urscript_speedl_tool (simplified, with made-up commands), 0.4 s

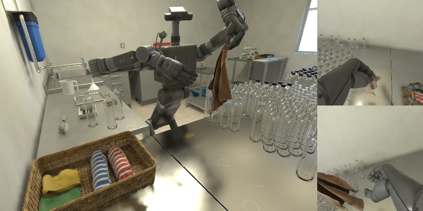R 137 160 724, 82 50 29, 29 8 -95, 27, tips 15 27 124, 21 69 125, 4 69 125, -13 69 122, -28 71 109. L 307 52 801, -50 83 -27, -80 -32 51, 0, tips 15 -47 124, 24 -53 127, 4 -49 125, -12 -47 122, -28 -48 109. Base. Camera 604, -2 38 93, 100 4 0

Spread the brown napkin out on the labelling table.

right: speedl(in_tool([-0.027, 0.038, 0.098, 0.09, 0.30, -0.09]), a=5)
right: rq_move(184)
right: set_thumb([0.000, -0.003, 0.000])
right: set_index([0.000, 0.000, 0.000])
right: set_middle([0.000, 0.000, 0.000])
right: set_ring([0.000, 0.000, 0.000])
right: set_little([0.000, 0.000, 0.000])
left: speedl(in_tool([0.002, -0.002, -0.062, 0.07, -0.23, -0.35]), a=5)
left: rq_move(255)
left: set_thumb([0.000, 0.000, 0.000])
left: set_index([0.000, 0.000, 0.000])
left: set_middle([0.000, 0.000, 0.000])
left: set_ring([0.000, 0.000, 0.000])
left: set_little([0.000, 0.000, 0.000])
set_base([0.000, 0.000, 0.000])
